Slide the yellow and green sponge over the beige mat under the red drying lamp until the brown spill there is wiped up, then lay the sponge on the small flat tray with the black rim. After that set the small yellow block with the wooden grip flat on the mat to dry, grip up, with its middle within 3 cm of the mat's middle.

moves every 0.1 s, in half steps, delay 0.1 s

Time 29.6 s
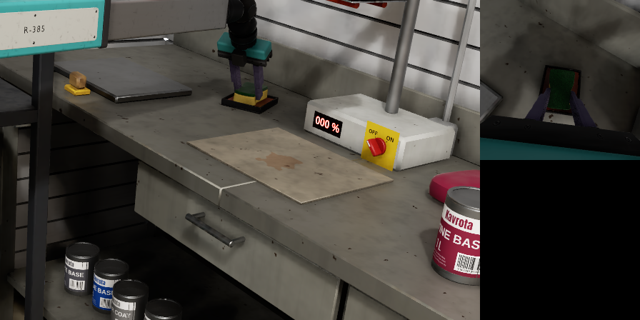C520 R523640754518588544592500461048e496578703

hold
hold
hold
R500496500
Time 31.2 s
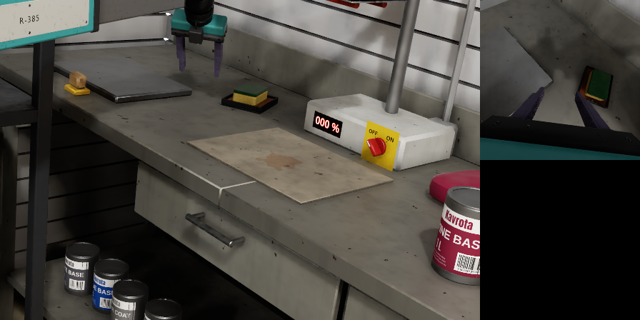C520 R487626747506585552599500488079e471567690

R393490491506462501500
R395492491506462501500
R397494490506462501500
R394496489506462501500
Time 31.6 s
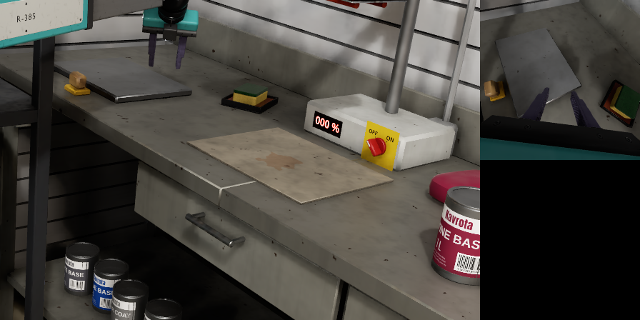C520 R465624745492583556599500515056e460567685

R392498487506462503500
R388498487506462503500
R386500487504464504500
R388502487504466504500
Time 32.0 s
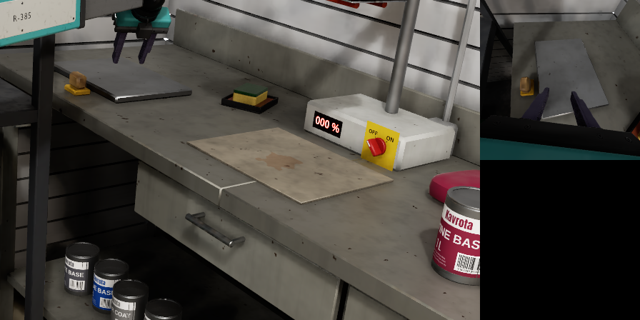C520 R441623742475580555591500542056e449568682

R392504487504470504500
R400504486502474504500
R420504488502482504500
R445502493502488502500
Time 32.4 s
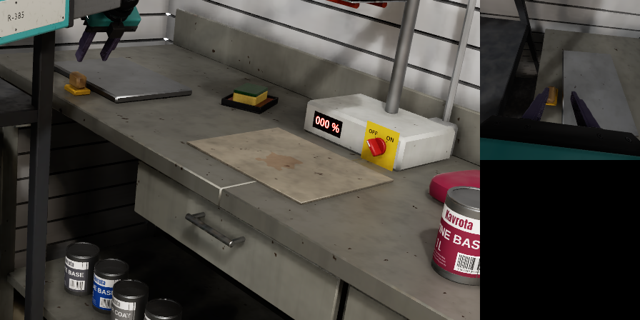C520 R419624739463578550580500559056e437570681

R472500497
hold
hold
hold
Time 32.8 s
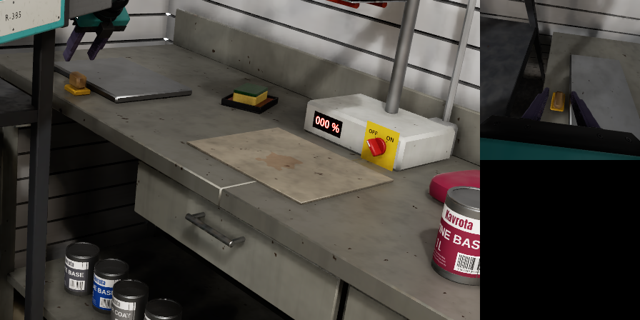C520 R414624739461577550578500562056e433571680

hold
R496520504500502500500
R493540509
R493556509500502500500
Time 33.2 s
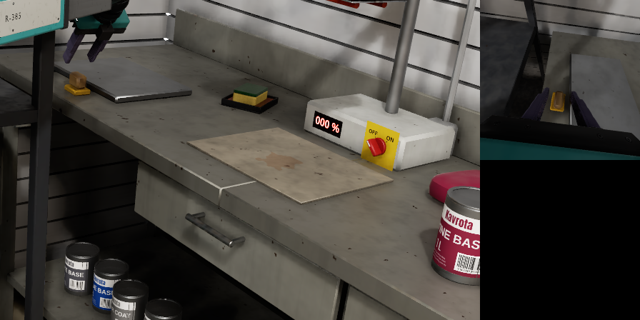C520 R414627739461577550579500561056e432572681

R497558506500502500500
R498550502
R500538500
R500520500
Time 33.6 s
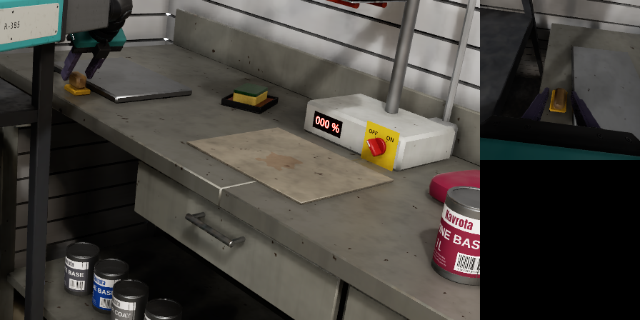C520 R413639740461577550579500561056e431583682

hold
hold
R500500500500500500460
R500500500500500500460
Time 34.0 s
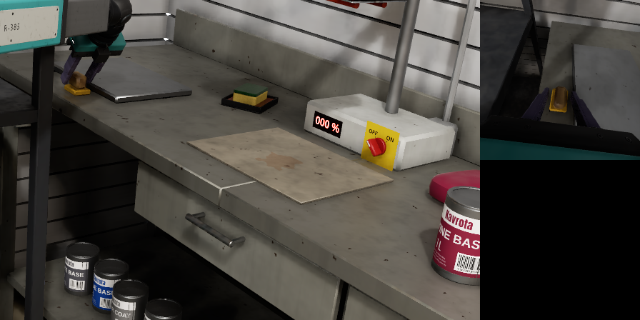C520 R413640740462577550579500561056e431584682

R500500500500500500460
R500500500500500500460
R500500500500500500467
hold
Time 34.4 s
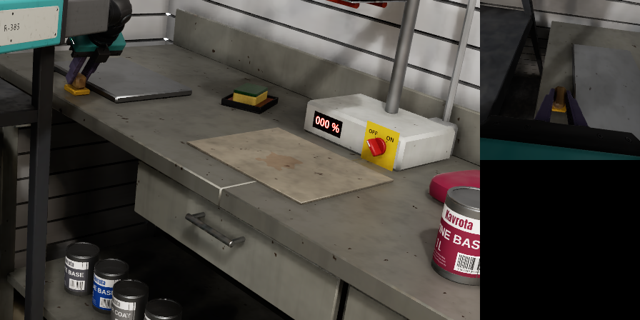C520 R413640740462577550579500561027e431584682

hold
hold
hold
hold
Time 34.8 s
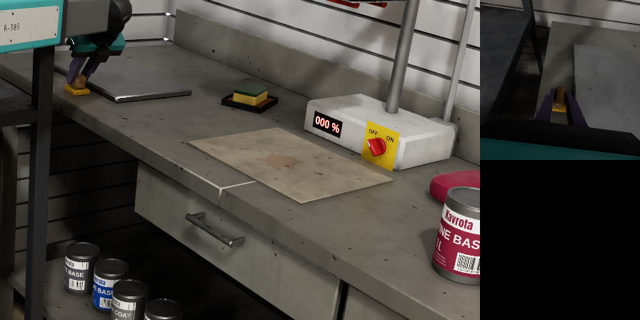C520 R413640740462577550579500561027e431584682

R502482496
R507464487500502500500
R521458466500506500500
R537462444500510500500
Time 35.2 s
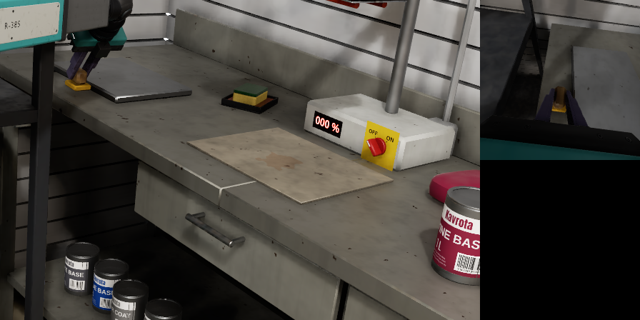C520 R414635738462577551580500560027e431581680

R555470428500516500500
R570478421498524500500
R580484420498530500500
R587490425500532500500
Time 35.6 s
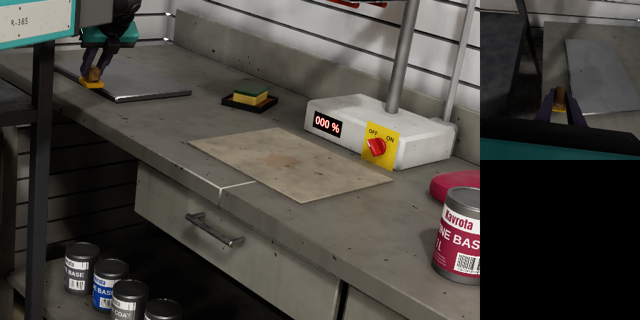C520 R429629721471578556589500545027e438575659

R591496430500534500500
R596498434500538500500
R598500438498540500500
R599502442498540500500
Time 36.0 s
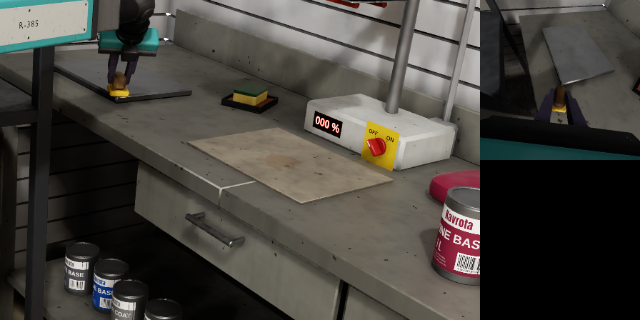C520 R446628708484577562597501524027e443574646

R597502448500540498500
R595504450500540498500
R592504453498538498500
R588504455498536500500
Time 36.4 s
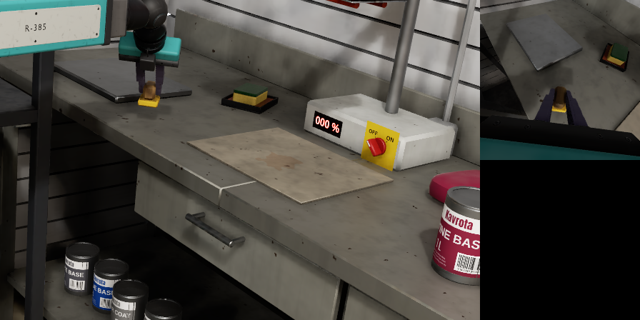C520 R466629697503577563600501495027e448574634

R588502455500538500500
R590502451500540500500
R591502447500540498500
R595504444498540498500
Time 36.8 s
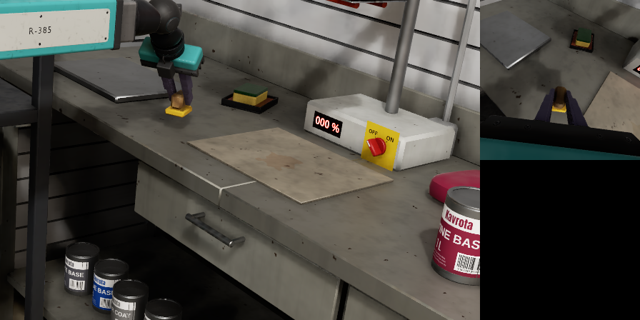C520 R485629687519578560595501468027e454575627

R597504444498540500500
R599504442500540500500
R600504440500540498500
R602506439500538498500
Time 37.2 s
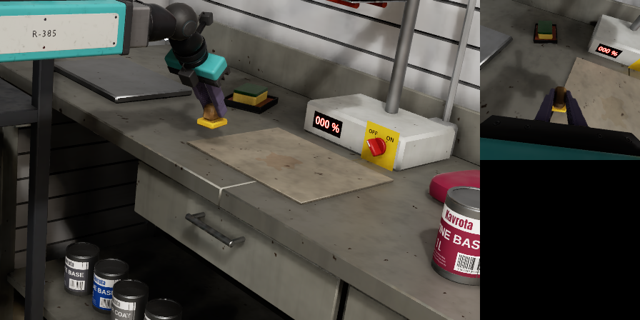C520 R508631673537578551580501439027e464576621

R602508439498536498500
R602508437498534500500
R600510438500532500500
R596514440500528498500
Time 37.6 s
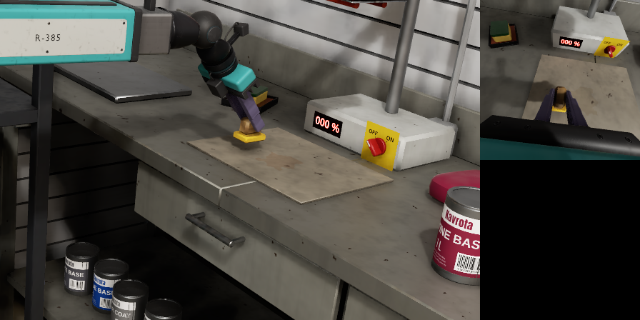C520 R527632662547578541564501424027e473577619

R582518452500518498500
R561522464498508500500
R534524478
R513524491
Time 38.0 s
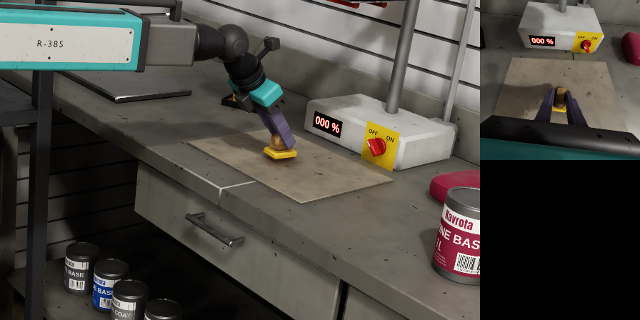C520 R543636653551578535556501417027e485580615

R502516500
hold
hold
R498506500500500502540
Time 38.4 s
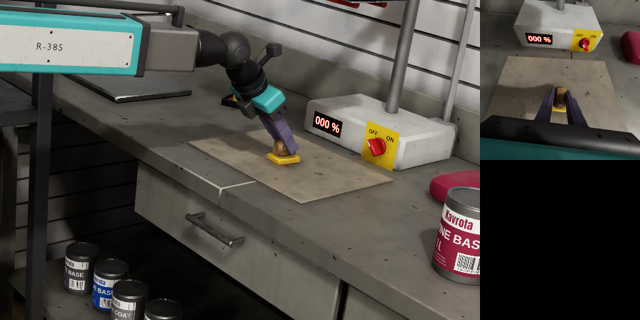C520 R544638652552577535556500417027e486582614

R498506500500500502540
R498506500498500502540
R498506500498500502540
R500502502500500500533
